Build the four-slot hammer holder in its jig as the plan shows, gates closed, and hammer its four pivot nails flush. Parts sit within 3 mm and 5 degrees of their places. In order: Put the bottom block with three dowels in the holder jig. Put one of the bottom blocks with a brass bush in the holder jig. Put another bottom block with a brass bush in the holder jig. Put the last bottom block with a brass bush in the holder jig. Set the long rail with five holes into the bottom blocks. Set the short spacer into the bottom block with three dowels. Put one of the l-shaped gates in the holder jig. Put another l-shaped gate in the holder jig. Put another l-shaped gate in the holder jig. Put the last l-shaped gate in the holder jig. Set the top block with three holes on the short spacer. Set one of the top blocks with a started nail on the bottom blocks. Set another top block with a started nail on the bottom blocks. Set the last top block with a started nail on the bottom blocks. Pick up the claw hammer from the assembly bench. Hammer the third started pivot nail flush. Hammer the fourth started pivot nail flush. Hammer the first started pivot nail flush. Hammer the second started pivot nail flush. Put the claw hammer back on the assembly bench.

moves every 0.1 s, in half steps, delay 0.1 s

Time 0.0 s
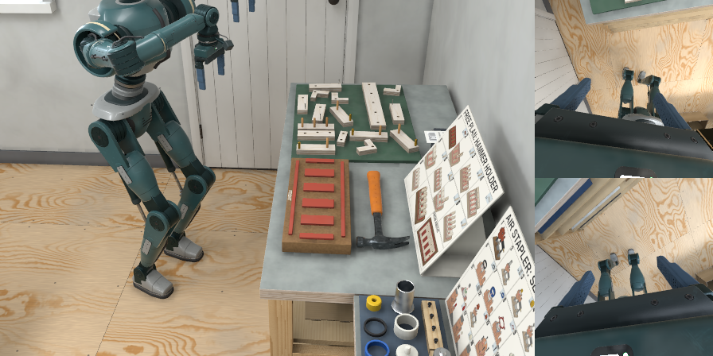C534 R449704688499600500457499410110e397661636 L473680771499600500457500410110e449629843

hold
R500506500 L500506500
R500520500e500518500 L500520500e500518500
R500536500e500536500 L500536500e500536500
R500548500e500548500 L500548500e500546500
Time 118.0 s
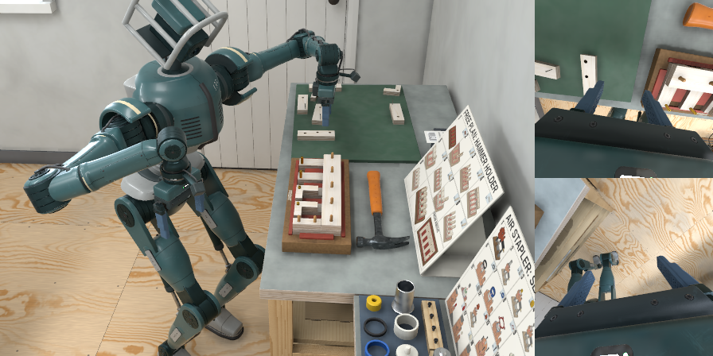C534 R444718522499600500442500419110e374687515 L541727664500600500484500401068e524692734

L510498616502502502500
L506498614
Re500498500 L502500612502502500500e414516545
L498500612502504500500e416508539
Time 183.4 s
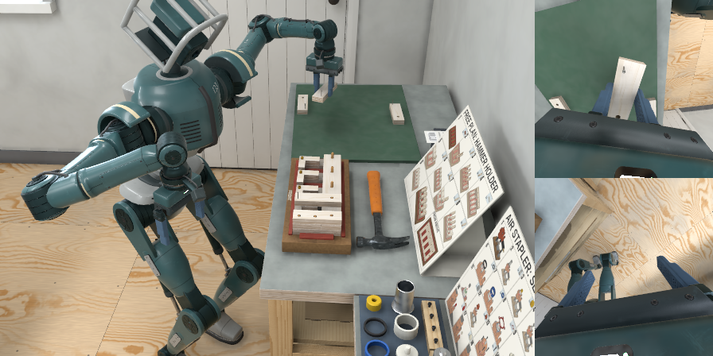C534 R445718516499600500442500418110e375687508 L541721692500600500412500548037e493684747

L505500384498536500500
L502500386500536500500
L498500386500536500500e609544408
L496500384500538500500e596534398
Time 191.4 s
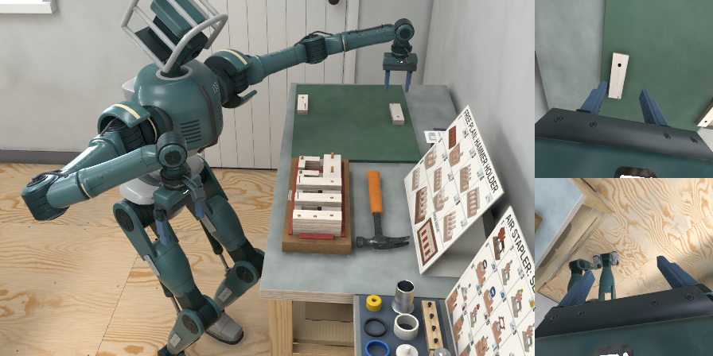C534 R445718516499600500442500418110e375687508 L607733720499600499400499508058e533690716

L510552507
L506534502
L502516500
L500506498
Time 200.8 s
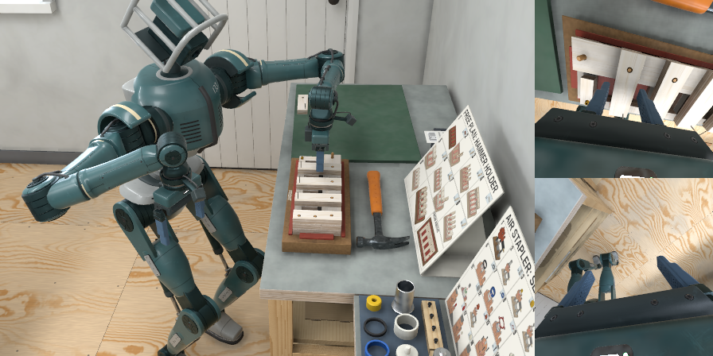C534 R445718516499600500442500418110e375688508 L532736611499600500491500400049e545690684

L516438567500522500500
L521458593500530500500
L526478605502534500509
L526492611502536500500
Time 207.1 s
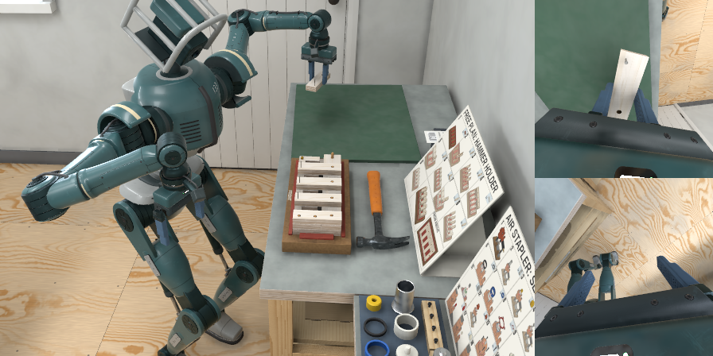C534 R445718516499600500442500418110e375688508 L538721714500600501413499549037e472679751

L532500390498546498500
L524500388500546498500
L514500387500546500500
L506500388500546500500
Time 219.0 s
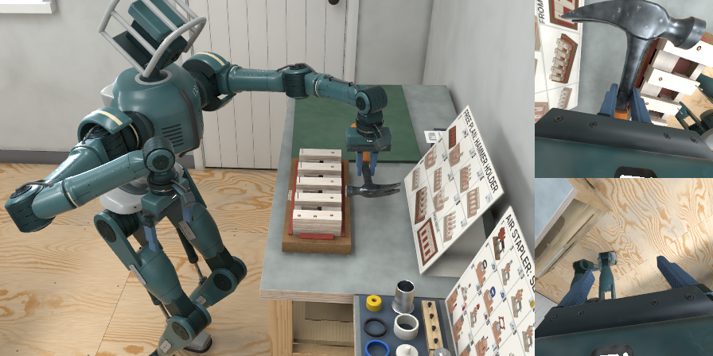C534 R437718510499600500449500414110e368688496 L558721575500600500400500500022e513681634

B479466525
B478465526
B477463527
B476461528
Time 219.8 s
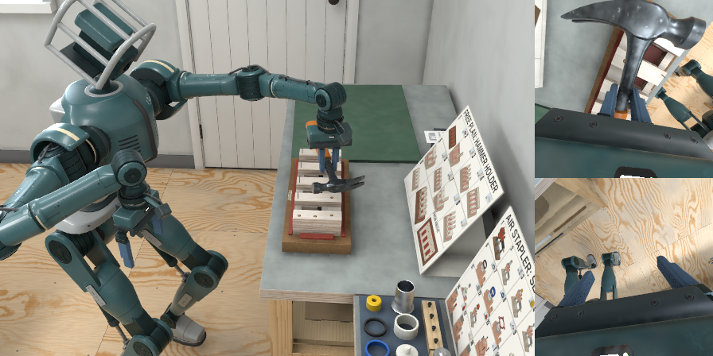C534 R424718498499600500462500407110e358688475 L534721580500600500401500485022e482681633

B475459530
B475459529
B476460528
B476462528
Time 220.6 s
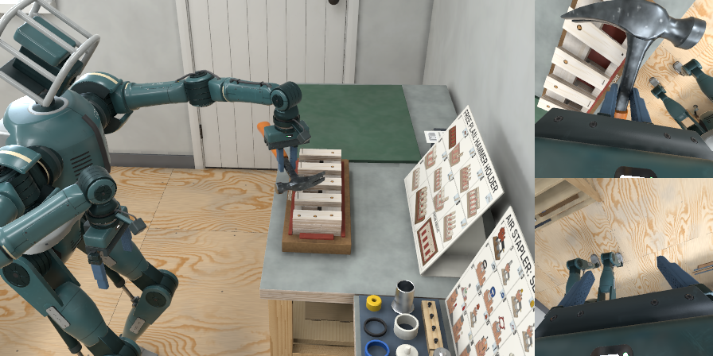C534 R412718483499600500478500402110e351688449 L507721582500600500405500469022e447681625

B482471521
B484473519
B485476517
B487479515
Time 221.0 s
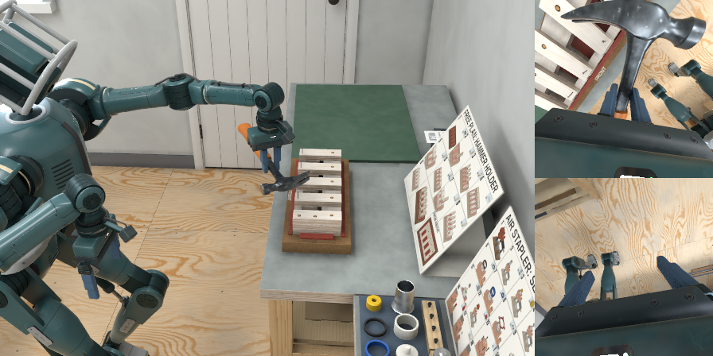C534 R408718476499600500485500401110e349688436 L495721581500600500407500463022e432681619

B488482513
B490485511
B493489509
B495492506
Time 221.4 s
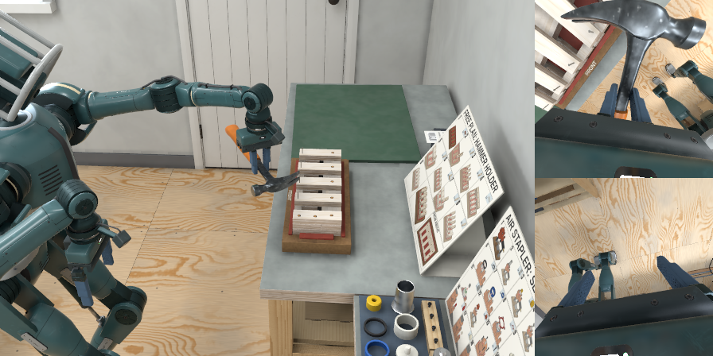C534 R406718472499600500488500401110e348688432 L490721581500600500409500460022e426681617

hold
B499498501
hold
hold
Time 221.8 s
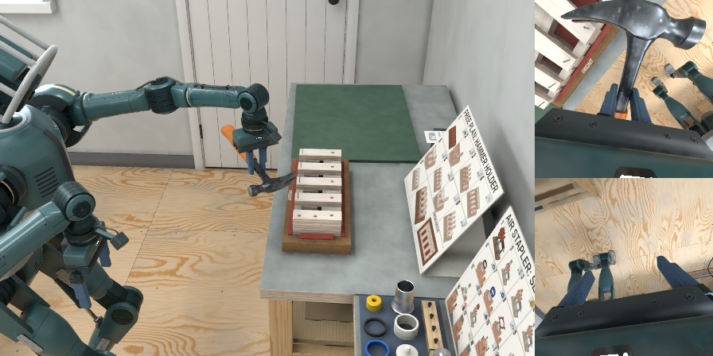C534 R405718471499600500490500401110e348688430 L488721581500600500409500458022e424681616

hold
L502492508502500494500
L509490520503500488500
L518488537507498478500
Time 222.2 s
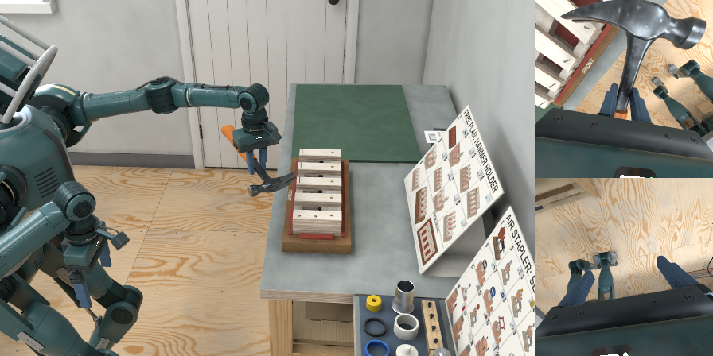C534 R405718471499600500490500401110e348688430 L488721581501600501409501459022e424681617

L525484553510496467500
L534478572516496455500
L541472584517498449500
L545470590519496445500e475492592
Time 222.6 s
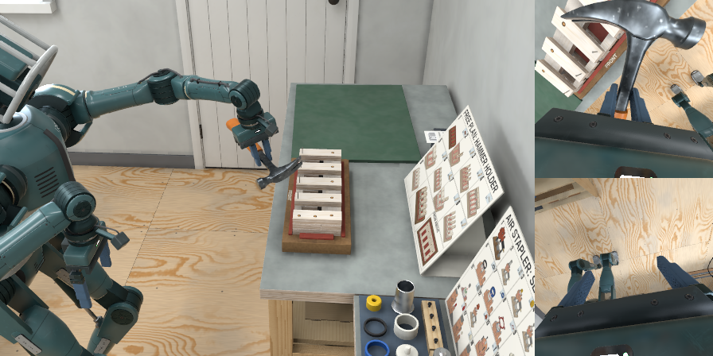C534 R405718471499600500490500401110e348688430 L494719592524597509413525458022e423680632

L545470592519496443500e473492584
L543470592519496441500e470502580
L543466594519496441500e468506574
L541466592519498441500e468508566
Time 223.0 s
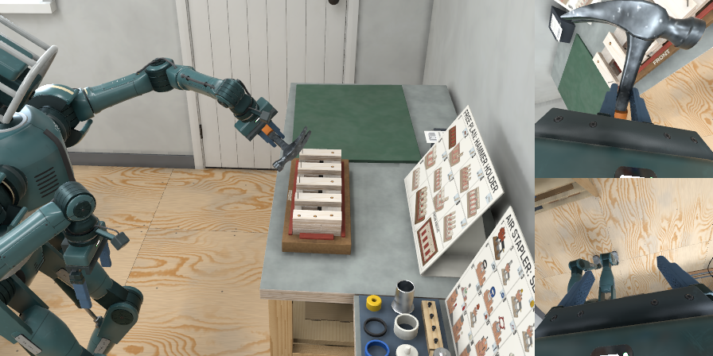C534 R405718471499600500490500401110e348688430 L504714611560577523433564462022e417679650

L539464592521498441500
L537464588519496443500
L535464584517496443500
L528468573515498451500
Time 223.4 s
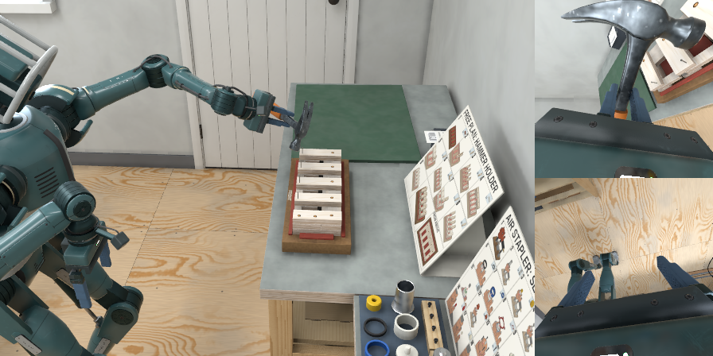C534 R405718471499600500490500401110e349688430 L513708631585542533467590472022e411683663

L521474561514500459500
L514478541510500471500
L509484524507498482500
L503488510
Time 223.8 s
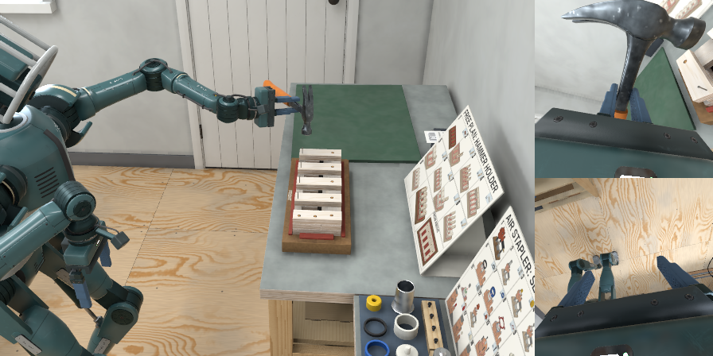C534 R405718471499600500490500401110e349688430 L518704644593511535496598482022e408689669

L500492502500500496500
hold
hold
L492422502477496483500e494480504
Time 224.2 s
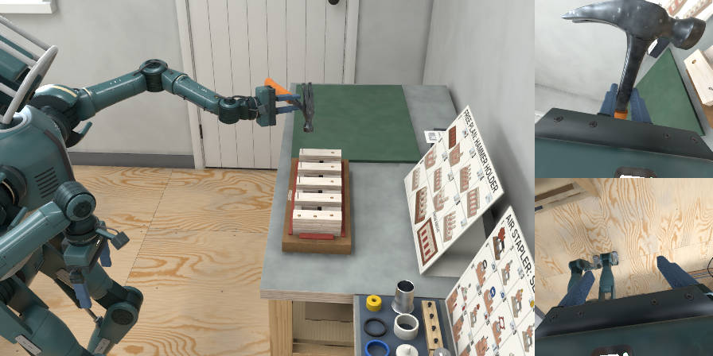C534 R405718471499600500490500401110e349688430 L519703645593508536498598482022e407689669

L484348503454492467500e494464502
L478306501444492459500e494454498
L476354501456494466500e498468496
L481530517514496493500e483516521
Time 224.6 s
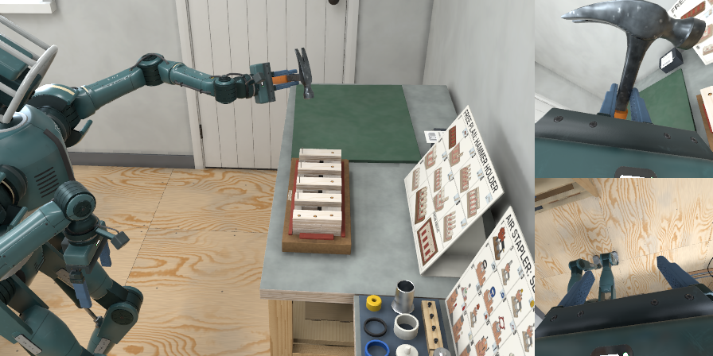C534 R405718471499600500490500401110e349688430 L516679646592502539516589457022e406683669

L484732533576498528500e480570533
Re500500500 L500854542609500548500e502604508
L514806529596500541500e528592468
L522564495521500509500e523522475
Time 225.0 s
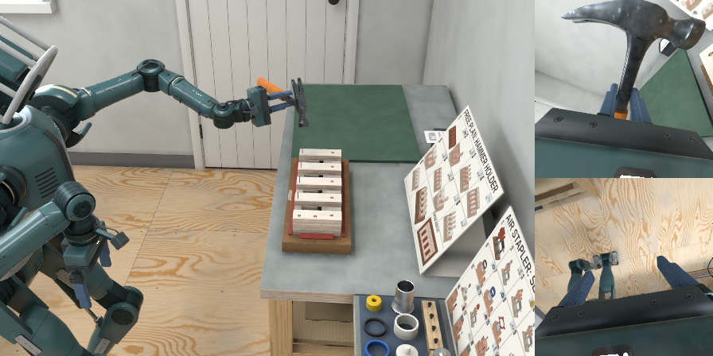C534 R405718471499600500490499401110e348688430 L514712652592497539506600494022e405693672

L526328464443502483500e504448496
L508168461404500459500e490400507
L471186476405500457500e488406503
L460430506479500489500e479482521
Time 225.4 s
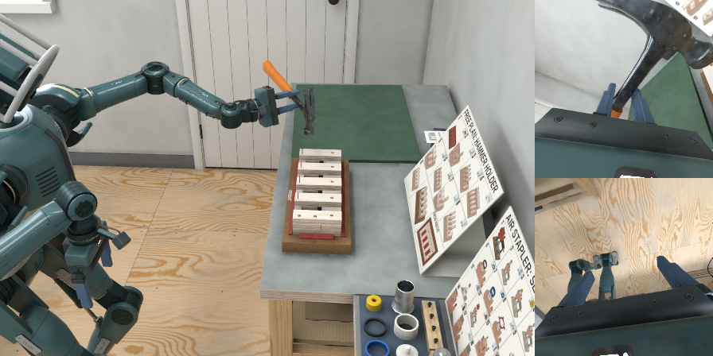C534 R406718471499600500490500401110e348687430 L518692648592498540515595472027e407688670

L480698531564500526500e482558529
Re500502500 L506854542607500548500e502602506
L514806527598502541500e528592468
L520562493520502507500e521522477
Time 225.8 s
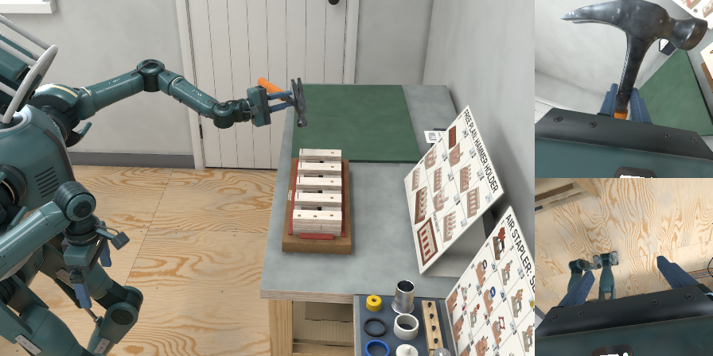C534 R405718471499600500490499401110e348688430 L514712653592498539505600494022e404694673

L528354464449502485500e508454492
L527316454445500491500e508434492
L508418460475504513500e507456490
L501500476493504518500
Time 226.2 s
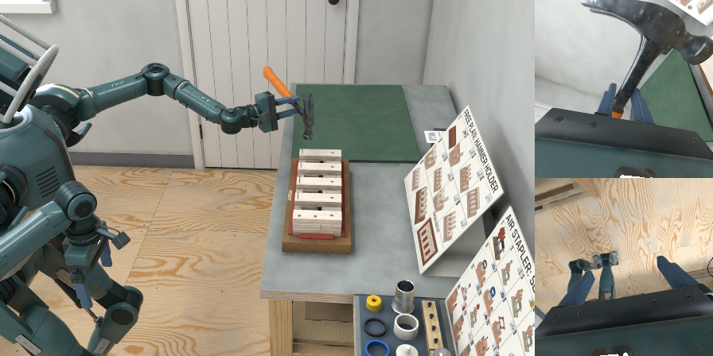C534 R405718471499600500490500401110e349688430 L519703648592500539507599485023e408691669

hold
hold
hold
hold
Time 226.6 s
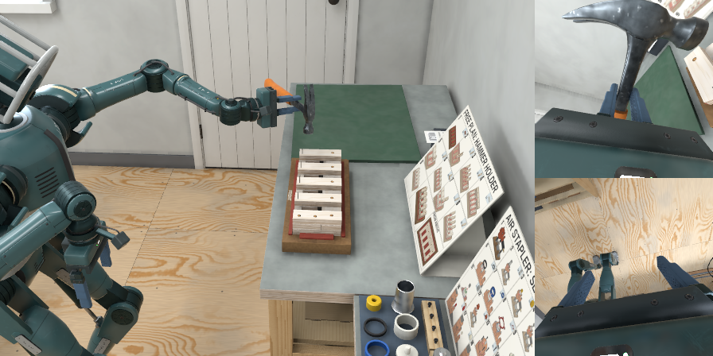C534 R405718471499600500490500401110e349688430 L519704645592509537498598483023e408689668

hold
hold
L498494500
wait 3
L492422498477498481500
L484350499454494465500
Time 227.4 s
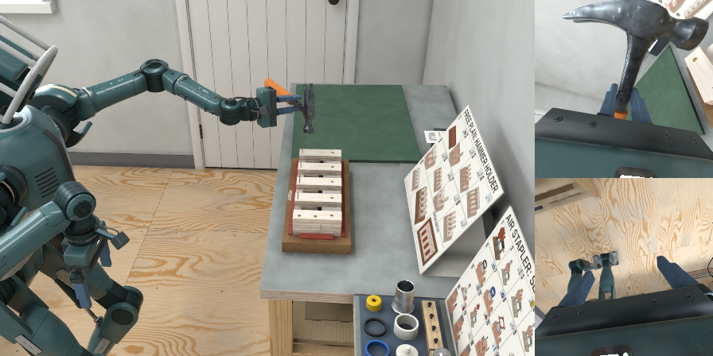C534 R405718471499600500490500401110e348688430 L519703646592509537498598481022e408688669

L478308499444494457500e494456500
L478358501456494464500
L481536517514496493500
L486736533576498528500e484570529
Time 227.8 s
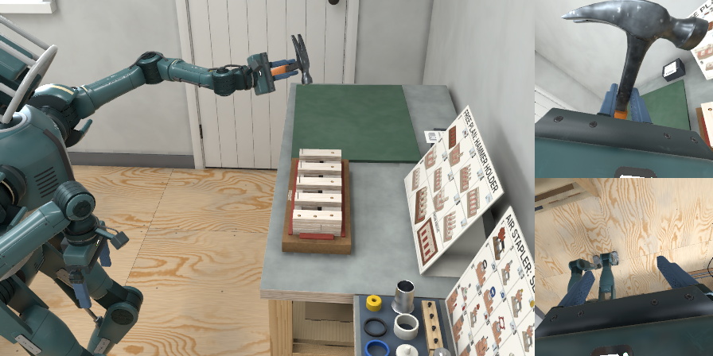C534 R405718471499600500490500401110e348688430 L515672645591499541523584451022e407682669

Re500500500 L500848540607500548500e504596504
L512810527597500543500e530594464
L522564495521500509500e521522475
L526332464443502483500e504446496
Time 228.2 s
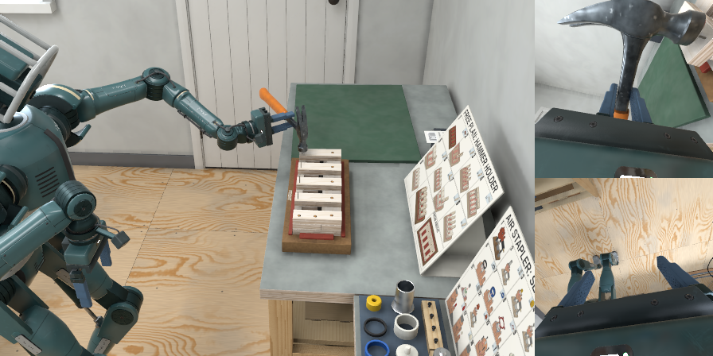C534 R405718471499600500490500401110e349687430 L515725653592493539504600509029e408699669

L506160466403500457500e487396513
L471184478406502459500e484408509
L462424508479500489500e477478523
L480696529562498527500e480556529
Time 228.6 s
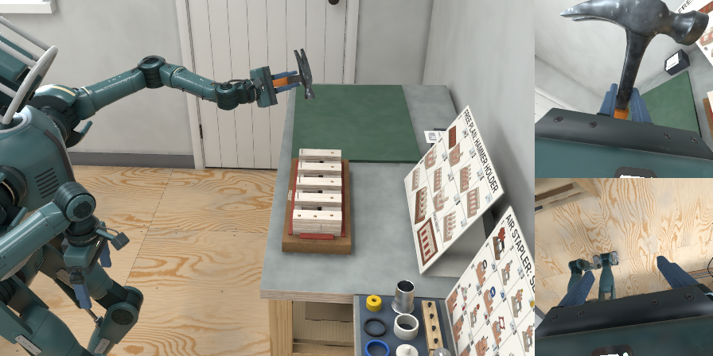C534 R405718471499600500490500401110e348688430 L516677647591497541523587456024e406684670

L504854538605498548500e504600502
L516808527598502541500e530596464
L522562493522502507500e521522475
Re498498500 L526354464451502489500e506450496
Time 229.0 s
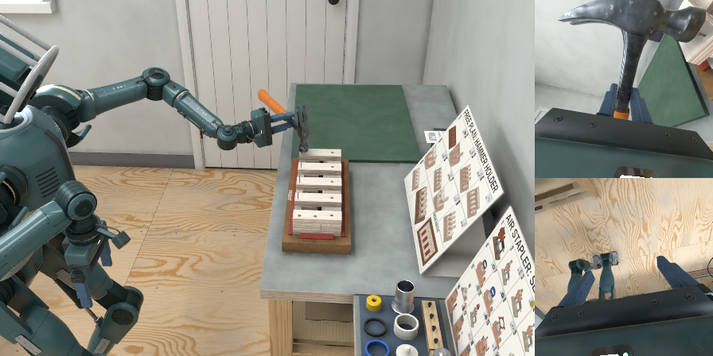C534 R405718471499600500490499401110e349688430 L515726654592493539504600508029e407699670

L522306457448500493500
L506408458475504515500
L501492476493504518500
L504502494498502508500
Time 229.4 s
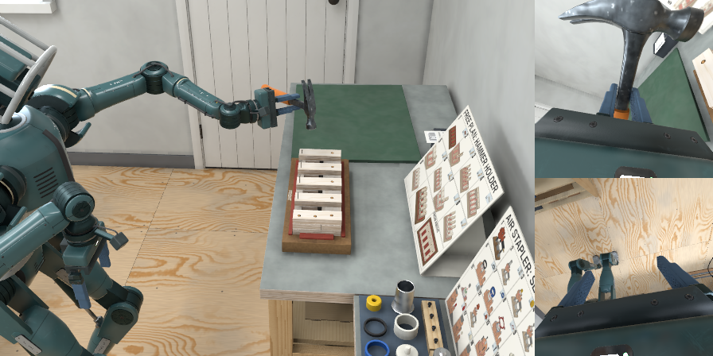C534 R405718471499600500490500401110e348687430 L518703646592505538502598482023e408690668

hold
L498490498
hold
hold
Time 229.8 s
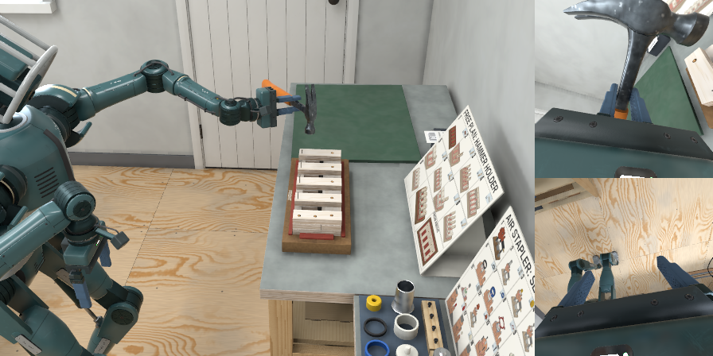C534 R405718471499600500490500401110e348687430 L519704645592509538498598482022e408689668

hold
L498494498
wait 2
L488426503477498481500
L478354505454496465500e487468513
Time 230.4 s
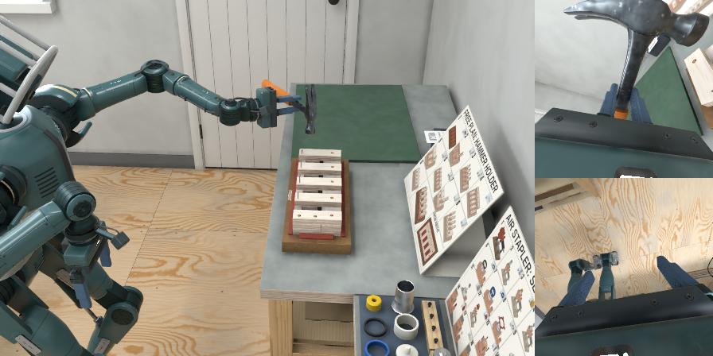C534 R405718471499600500490500401110e348687430 L519703645592509538499598481022e408689668

L472312508444494457500e486456509
L472358510456496464500e492472504
L479538521514498493500e483524523
L484734535576498528500e485570527
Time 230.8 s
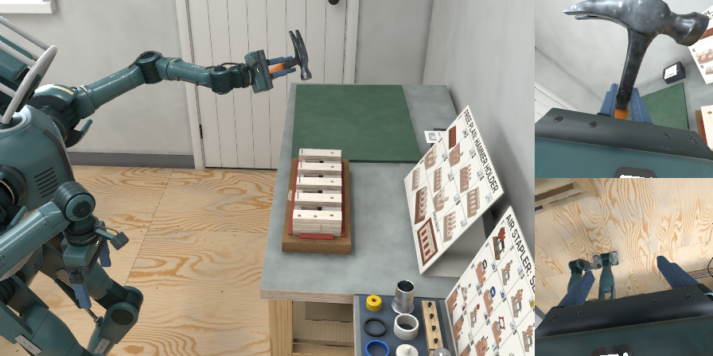C534 R405718471499600500490500401110e348687430 L514672646592497540524584451022e406683670

L502844538607498546500e506596500
L514812527599498543500e536594458
L524582497525500511500e523528473
L528344468445504485500e500448500
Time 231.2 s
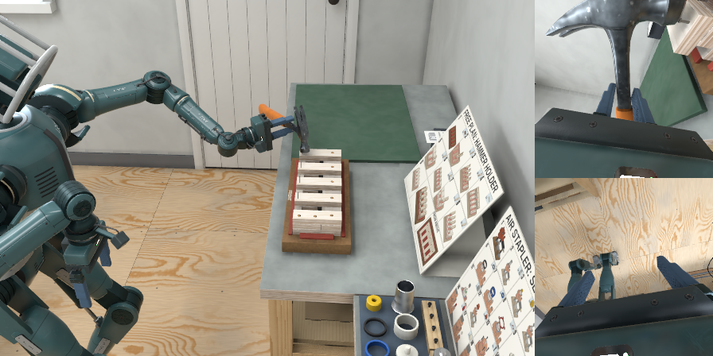C534 R405718471499600500490500401110e348687430 L514731654592494539502599512032e407699670

L508170469404500461500e485400517
L471168476399502458500e483400511
L460396500469502486500e473472526
L473670526555500523500e476550531
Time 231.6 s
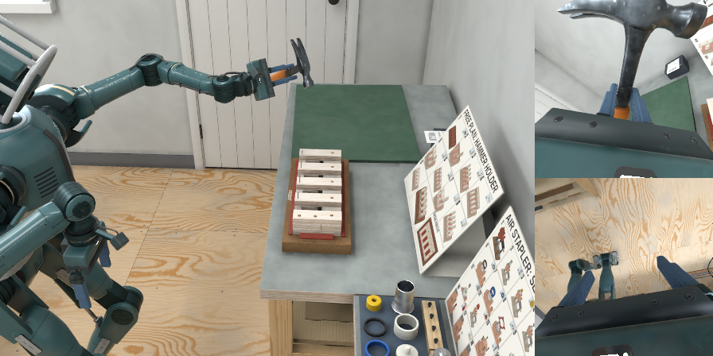C534 R405718471499600500490500401110e348687430 L514674647591496541525585453022e406685670

L502842540601498546500e502594504
L516826531603500542500e536600460
L522606499537500514500e526536468
L528372466457502486500e508462496
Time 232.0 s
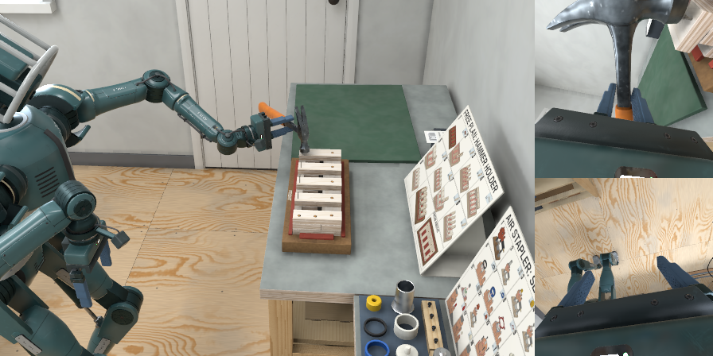C534 R405718471499600500490500401110e348687430 L514731655592495539501599511032e406699671

L528296458443502487500e500428502
L509386453468504510500e504446494
L502482468493504518500
L503502486501502510500
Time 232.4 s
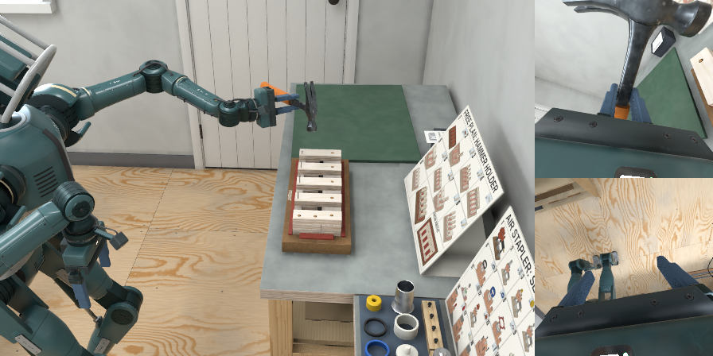C534 R405718471499600500490500401110e348687430 L518704646592507538500598481022e408690669

hold
hold
hold
hold
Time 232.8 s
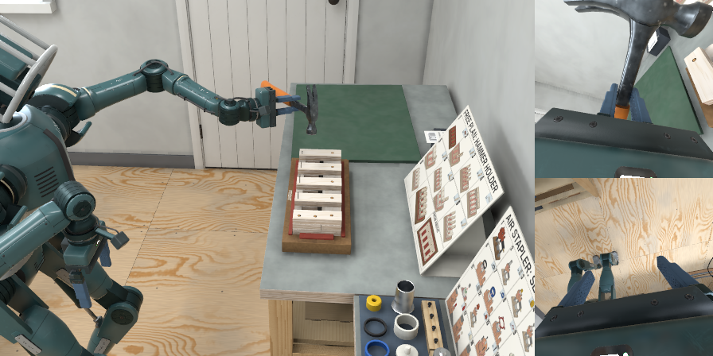C534 R405718471499600500490500401110e348687430 L518704645592509538498598482022e408689668

L488428505477498481500
L474358509456496464500
L467314512446494457500e479462517
L467362512458494464500e485470511
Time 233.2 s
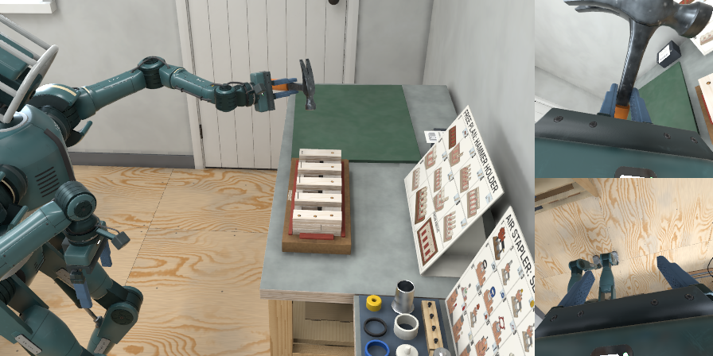C534 R405718471499600500490500401110e348687430 L515686646592502539513592462022e406687670

L475538523514496493500e483518521
L484732535576498528500e483572527
L504840540605498546500e506596500
L518814529597500543500e534594460
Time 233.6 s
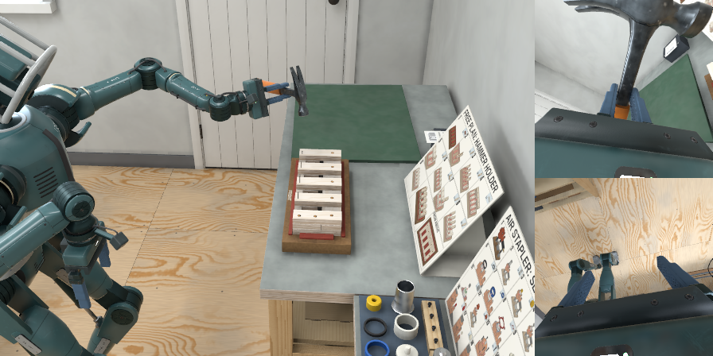C534 R405718471499600500490500401110e348687430 L511705652592496540511598485022e402690675

L524596499531500512500e530532466
L528358470451502485500e506454498
L512186463404502463500e489402515
L472156470395502456500e485400511
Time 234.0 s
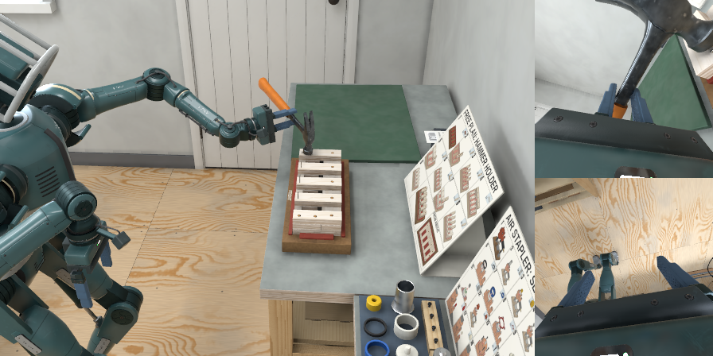C534 R406718471499600500490499401110e348687430 L517710651592496540510599487029e407697670

L458368492459502482500e479464519
L471650522547500519500e476544529
L504832540599498545500e498592506
L518834535605500544500e532600464
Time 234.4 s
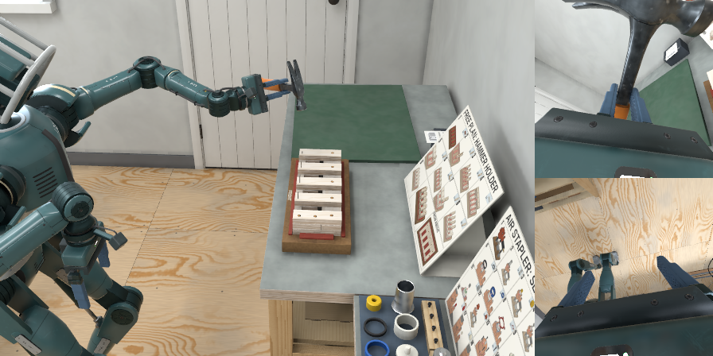C534 R405718471499600500490500401110e348687430 L511712653592497540508599489022e403694675

L522646505549500519500e532546462
L528400472465502490500e508468494
L518210467412500465500e489410515
L480146467393502454500e483394513
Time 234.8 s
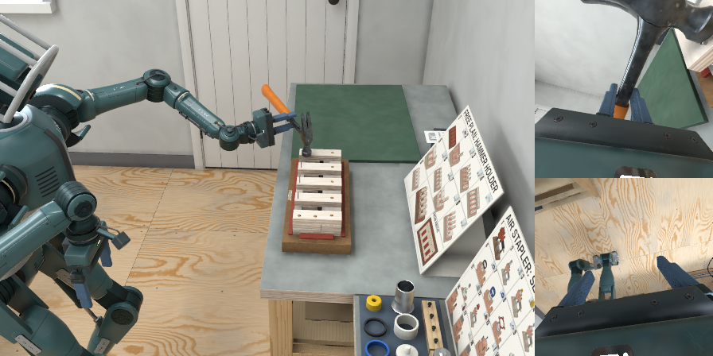C534 R406718471499600500490499401110e348687430 L517714652592495539509599491029e407698670

L457314486443502475500
L467596514531500512500
L500810536591498543500e496586508
L516840537605500546500e527598472
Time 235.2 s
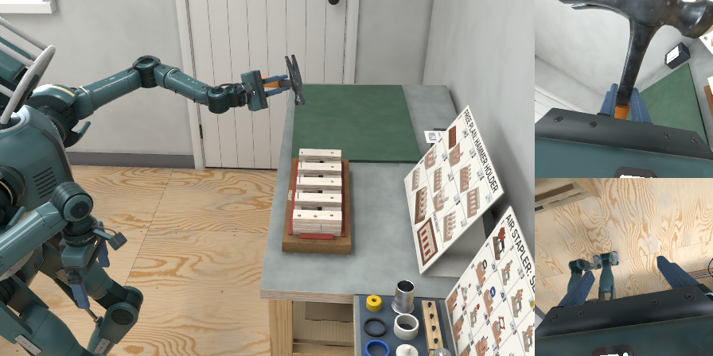C534 R405718471499600500490500401110e348687430 L510699651592497540514596476022e403688674

L521694513565502524500e534562460
L527444480482502493500e515486485
L534306462439500485500e504434498
L525336445456502500500e511434487
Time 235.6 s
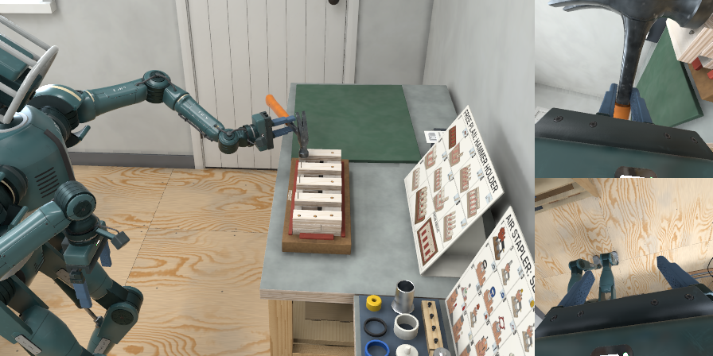C534 R405718471499600500490500401110e348687430 L517712651592498539507599489027e407694670

L511440451483504517500
L507496474
L502494496500500502500
hold
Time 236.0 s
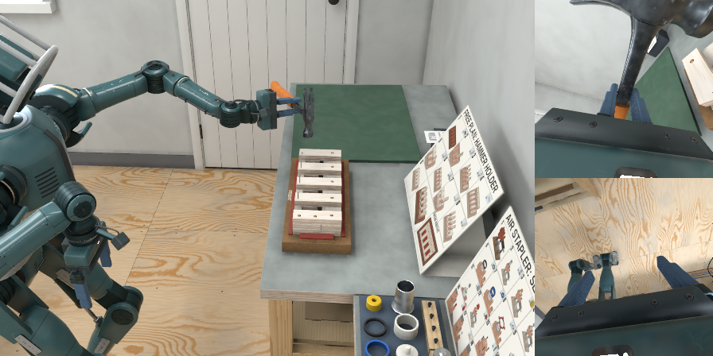C534 R405718471499600500490500401110e348687430 L519705645592508537498598482022e408690668

hold
L492428508477496483500
L487358519454494467500
L479318525444494457500e485462513
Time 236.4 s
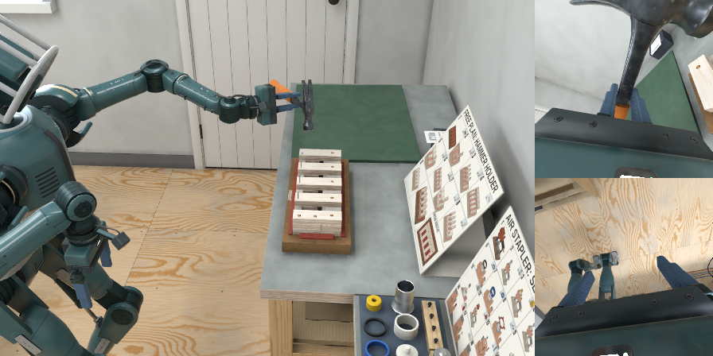C534 R406718471499600500490500401110e348687430 L518696646592505538506596472022e408689668

L479364525456494464500e488472509
L484540531514496493500e481520523
L486734537574498526500e485570525
L500838534603500546500e504598500
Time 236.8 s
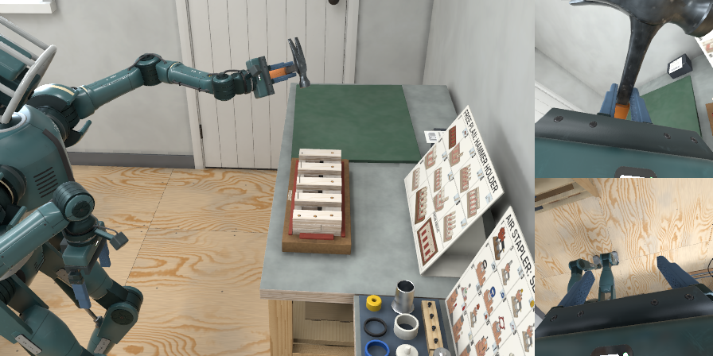C534 R405718471499600500490500401110e348687430 L514688652591497541519592465022e405685672

L511810525597500543500e534598458
L518596497531500512500e526534468
L524356469453502483500e504454500
L512188465408500461500e487402517
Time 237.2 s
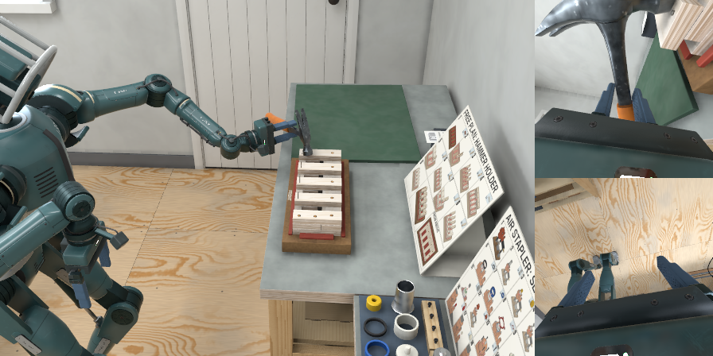C534 R405718471499600500490500401110e348687430 L517727655592496539504600502026e408701669

L480154473397500456500e485398511
L464366494461502482500e477464521
L475654523549500519500e481544525
L502834538599498545500e504594502
